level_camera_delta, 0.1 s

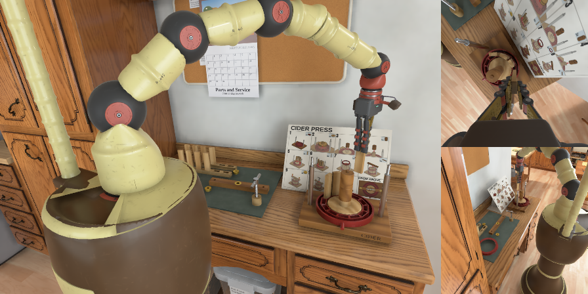R 474 422 892, -1 100 1, 81 1 59, 11. Base. Camera 699, -4 39 92, 100 9 0

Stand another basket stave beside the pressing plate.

R500550501499501499496 B500500500
